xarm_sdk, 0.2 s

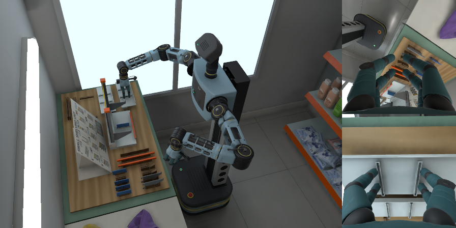R 478 -471 65, 1 0 -100, 0 100 0, 83, tips 18 -50 131, 19 50 131, -19 50 131, -19 -50 131. L 357 311 251, 6 -11 -99, 87 49 0, 15, tips 19 15 131, 19 -16 131, -19 -15 131, -19 16 131. Base. Camera 661 1207 1611, -21 -65 -73, -96 28 2
right.set_servo_cartesian([478.5, -471.4, 65.2, 179.9, 0.4, 180.0])
right.set_gripper_position(635)
right.move_thumb(18.4, -49.6, 131.2)
right.move_index(18.6, 50.0, 131.0)
right.move_middle(-18.6, 50.1, 131.2)
right.move_ring(-18.6, -49.7, 131.3)
left.set_servo_cartesian([357.3, 311.0, 250.5, 179.8, 7.3, 119.5])
left.set_gripper_position(111)
left.move_thumb(18.8, 15.1, 131.2)
left.move_index(18.6, -15.6, 131.4)
left.move_middle(-18.6, -15.3, 131.0)
left.move_ring(-18.6, 15.6, 131.0)
base.move(0.0, 0.0, 0.0)

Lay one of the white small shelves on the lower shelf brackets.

right.set_servo_cartesian([478.5, -470.9, 80.4, 179.9, 0.3, 180.0])
right.set_gripper_position(524)
right.move_thumb(18.4, -43.0, 131.8)
right.move_index(18.6, 40.0, 131.8)
right.move_middle(-18.6, 41.6, 132.0)
right.move_ring(-18.6, -40.5, 131.9)
left.set_servo_cartesian([357.0, 311.3, 250.5, 179.8, 7.3, 119.5])
left.set_gripper_position(112)
left.move_thumb(18.8, 15.3, 130.5)
left.move_index(18.6, -15.3, 130.6)
left.move_middle(-18.6, -15.9, 131.1)
left.move_ring(-18.6, 15.6, 131.1)
base.move(0.0, -0.1, 0.0)
